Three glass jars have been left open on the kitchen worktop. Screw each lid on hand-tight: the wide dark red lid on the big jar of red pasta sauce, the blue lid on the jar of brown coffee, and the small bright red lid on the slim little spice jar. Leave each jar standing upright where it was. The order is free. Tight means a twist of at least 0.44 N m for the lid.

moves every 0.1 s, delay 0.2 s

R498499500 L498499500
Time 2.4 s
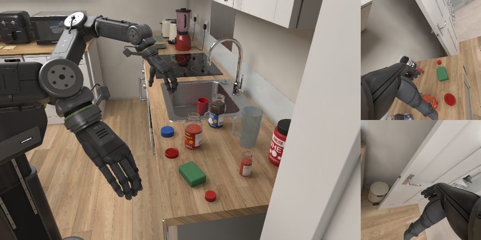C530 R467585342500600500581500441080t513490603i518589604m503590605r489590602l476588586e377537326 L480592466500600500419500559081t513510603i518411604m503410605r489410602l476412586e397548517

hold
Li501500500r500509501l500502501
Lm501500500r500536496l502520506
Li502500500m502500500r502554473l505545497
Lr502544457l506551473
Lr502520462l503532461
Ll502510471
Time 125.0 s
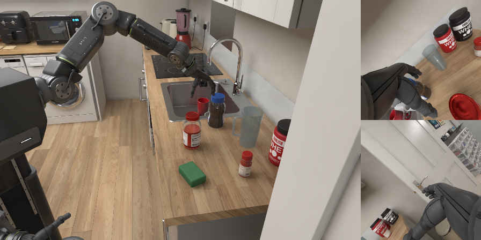C530 R433634347581500559559500419080t512484601i518594602m503595603r490595600l476592583e321631303 L520610490501600500403501476081t513507604i520414605m506414606r492466556l482467550e429536495

hold
hold
L498499499
hold
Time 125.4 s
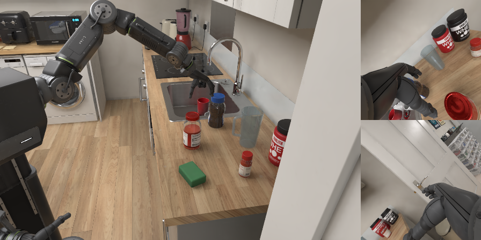C530 R433634347581500559559500419080t512484601i518594602m503595603r490595600l476592583e321631303 L520610489500600500403500477081t513507604i520414605m506414606r492466556l482467550e429535495

hold
hold
hold
hold
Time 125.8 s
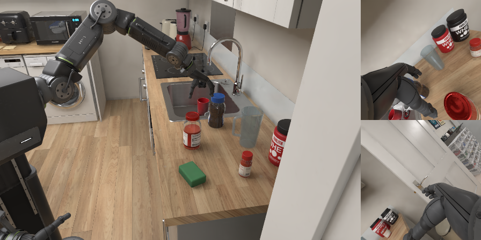C530 R433634347581500559559500419080t512484601i518594602m503595603r490595600l476592583e321631303 L520610489500600500403500477081t513507604i520414605m506414606r492466556l482467550e429536495

hold
hold
hold
hold
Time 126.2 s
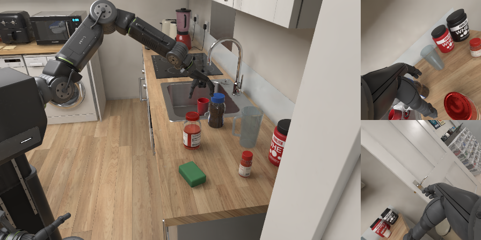C530 R433634347581500559559500419080t512484601i518594602m503595603r490595600l476592583e321631303 L520610489500600500403500477081t513507604i520414605m506414606r492466556l482467550e429536495

done
